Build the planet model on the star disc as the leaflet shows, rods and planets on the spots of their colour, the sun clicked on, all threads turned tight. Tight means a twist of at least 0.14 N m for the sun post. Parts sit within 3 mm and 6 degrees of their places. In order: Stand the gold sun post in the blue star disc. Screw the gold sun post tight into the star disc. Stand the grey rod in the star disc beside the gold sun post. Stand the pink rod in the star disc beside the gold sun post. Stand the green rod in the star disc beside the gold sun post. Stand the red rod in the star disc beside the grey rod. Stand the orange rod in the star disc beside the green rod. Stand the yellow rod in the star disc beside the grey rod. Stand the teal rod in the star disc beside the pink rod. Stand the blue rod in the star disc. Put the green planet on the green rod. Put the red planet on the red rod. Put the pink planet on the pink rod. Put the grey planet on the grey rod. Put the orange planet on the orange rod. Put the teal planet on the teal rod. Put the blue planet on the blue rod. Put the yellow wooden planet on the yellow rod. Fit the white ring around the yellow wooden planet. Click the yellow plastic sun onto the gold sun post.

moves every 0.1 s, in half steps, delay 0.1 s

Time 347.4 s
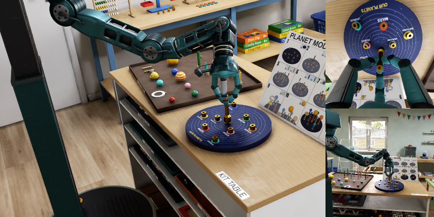C529 R535668557500600494529506595007t500489651i511506651m490506651e478625594

R502502500500550500500t501521487i471485478m528487480
R500500502500532500500t500508496i488494494m512495494
R500498502500510500500t500499500i500500501m499500500
R502500500502482500500t500499500i501500500
R500502500502460500500t500499499i501501499m499501499
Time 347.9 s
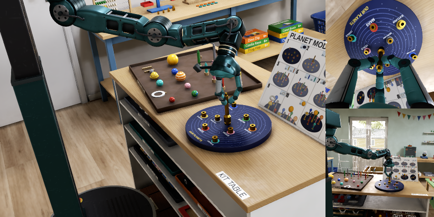C529 R535667557498600494560507580009t500487652i512507652m489506651e483611593

R500502500502448500500t500499499i501501499m499501499
R500502500502444500500t500498499i502501499m498501499
R500500500502426498500m499501500
R498500500504406499500t500499500i501500500
R496500499504394501500
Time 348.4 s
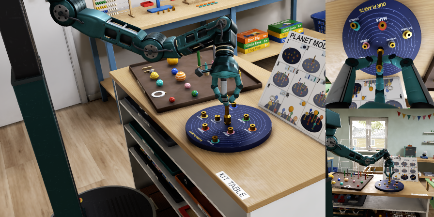C529 R535668558500600496516504599015t500484651i514508651m487508650e476628594

R498498498504392501500
R500500498503390503500t500499501i501500501m499501501
R500500498502392502500t500498502i502501502m498501502
R500500498502426500500t500502501i498499501m502499501
R498500500502470500500t500504501
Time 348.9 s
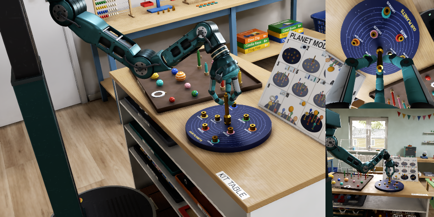C529 R535668558500600499427500568018t500483652i515509652m485509652e467640590

R500500500500494500500t500505500i496498500m504498500
Rt500504500i496498500m504498500
R500500500t500503499i497498499m503498499
Rt500514492i483490489m517490489
Rt500523485i472484478m528484478
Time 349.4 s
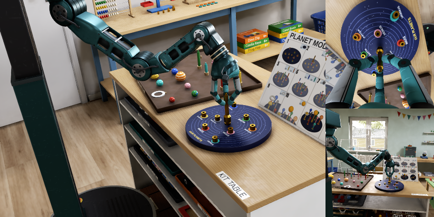C529 R535668557500600500418500557011t500487653i512507653m488507653e466641589

R500500500500504500500t500523485
R500498502500538500500i472484478m528484477
R500498502502580500500t500524484i470483475m531482474
R500498502500606500500t500525483i470483474m531482473
R500498502500612500500i469482474
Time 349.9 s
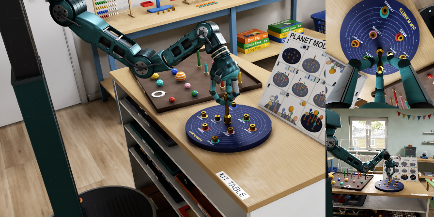C529 R535668557500600501445499584007t500489651i511506651m489506651e468639591

R500498502500614500500m532482473
R502498502500612502500t500526483i469482473m532481472
R502496502498600502500
R502496502498584502500
R502498500500574500500t500525484i470483475m531482474
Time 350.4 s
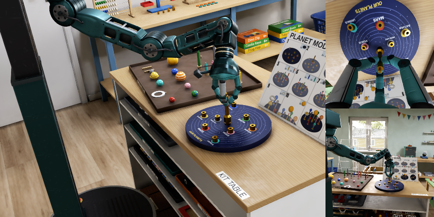C529 R535668557500600500537500593007t500489651i511506651m489506651e478624592

R502496500500552500500t500513493i484491490m517491489
R502494500500524500500t500499500i499500500m500500501
R502496500500490500500i501500500m499500500
R502496500500456500500t500499500i501501500m499501500
R500498502500436500500t500499499i501500499m498501499
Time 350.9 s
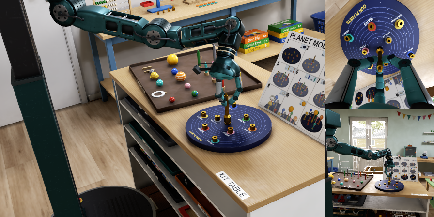C529 R535668557500600500556500583012t500486652i513507652m488507652e482612590

R500502502500422500500t500498499i502501499m497502499
R500502502500406500500t500498499
R498502500500394500500
R496502499500390500500i499500500
R496500499500388500500t500499501i501500501m499500501
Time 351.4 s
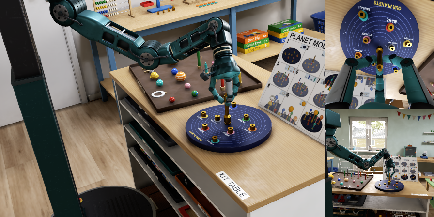C529 R535668558500600500477500597017t500484651i515509651m485509651e473632593

R498500500500388500500t500498501i501501501m499501501
R500500498498408498500t500503501i498499501m502499501
R500500498500452498500i497498501
R498500500500486500500t500505500i496498500m503498500
R500500500t500504500i496497500m504498500
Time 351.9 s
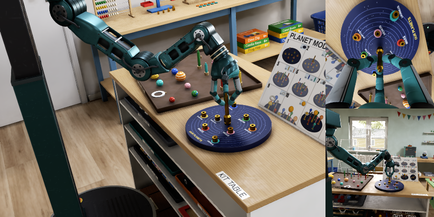C529 R535668557500600500418500558014t500486652i513508653m486508652e466641589

Rt500501500m504498500
Rt500504498i494497497m504498498
Rt500515492i481489487m517490489
Rt500521488i474485481m524486482
R500500502500520500500t500516491i480489486m518489487
R500500502502564500500i481489487m518490488
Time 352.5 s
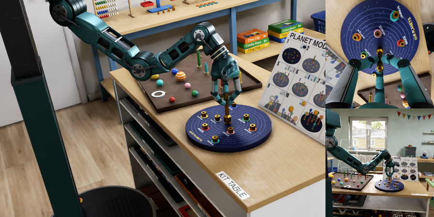C529 R535668557500600500418500558008t500488652i511506652m489506652e466641589

R500500502502598500500
R500500502500610500500t500517490i477487484m521488486
R500498502498612502500t500520488i474485481m524486483
R500498502500614502500t500522486i472484478m526485480
R500498502500606500500
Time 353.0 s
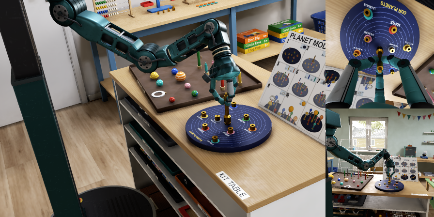C529 R535668557500600501484499599008t500489652i511506652m489506651e473633593

R500498502498590500500
R502498502500578502500i472483477
R502498500500564502500t500515492i480488487m518489488
R500496500500536500500t500504499i495497498m505497498
R502496500500504500500t500499500i501500500m499500500
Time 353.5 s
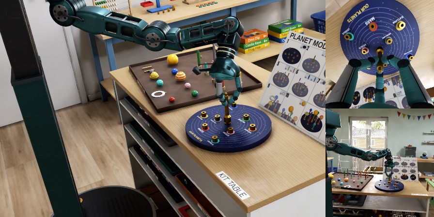C529 R535668557500600500559500581007t500489652i511506652m489506651e482613591

R502498500500468500500t500499500i501501500m499501500
R500500502500442500500t500499499i501501499m499501499
R498502502500428500500t500499499i501501499m498501500
R500502500500412500500t500497499i503502499m497502500
R500502500500396500500t500497499i502501500
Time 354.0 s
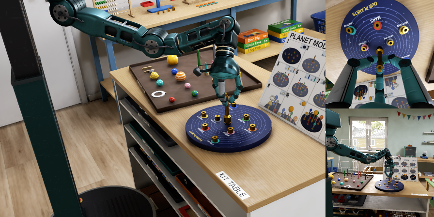C529 R535668558500600500532500595013t500485652i513508652m487507651e478623592

R498500500500390500500m499501500
R498500500500388500500t500498500i501501500m499501500
R498500500500388500500t500499501
R498500500500396498500t500500501i498499500m501499501
R498500498500434498500t500503501i497498501m503498501
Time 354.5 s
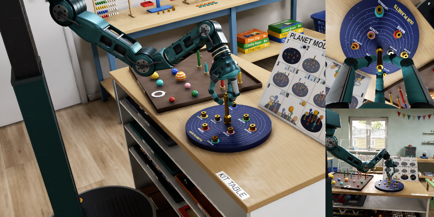C529 R535668558499600500439500579019t500482652i516509652m485509652e468639591

R498500498500474500500t500504501
R500500500500496500500t500505500i496498500m504497500
Ri498499500m502499500
Rt500508496i489493494m511493494
R500500500t500518489i476486483m523486483
